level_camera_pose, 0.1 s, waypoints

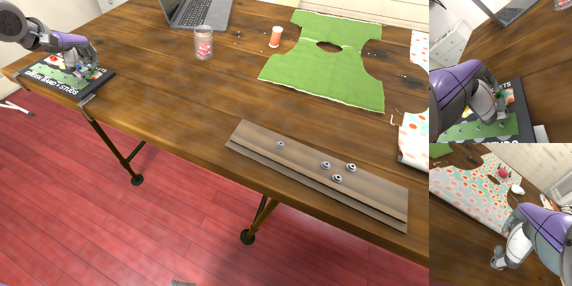R 576 275 1, 1 100 0, 54 0 84, 19, tips 17 23 106, 17 71 108, 6 43 74, -10 40 66. L -346 341 478, 1 100 3, -19 3 -98, 5, tips 18 -32 106, 18 -61 108, 7 -44 68, -10 -41 61. Base. Head 11 55. Camera 355, 0 82 57, 100 0 0
R644569250501600500554500584019t500500500i500500500m500500500r500500500 L413585370501600503481503402005t500500500i500500500m500500500r500500500 B500500500 E500500

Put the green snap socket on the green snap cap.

R644569250500600500554500584019t500500501i499500500r500500498 L413586370500600503480503402003t499499499i501502498m500500502 B500499500 E502499
